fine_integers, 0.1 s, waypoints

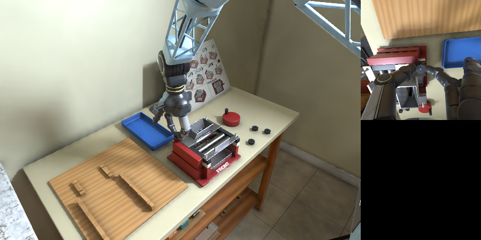R 718 37 130, 0 0 -100, 95 -31 1, 21, tips 0 -23 176, 30 110 169, 0 21 178, -30 112 167. Base. Camera 275 586 697, 50 -64 -59, -80 -60 -3
71806,3717,13002,25379,18416,15,2101,0,-2344,17551,3034,10962,16909,0,2086,17777,-3034,11201,16716,0,0,0

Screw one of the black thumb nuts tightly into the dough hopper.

71780,3691,13104,26126,17337,-1,633,0,320,16375,3034,10882,16938,0,-1713,15795,-3034,10599,17058,13,2,-1
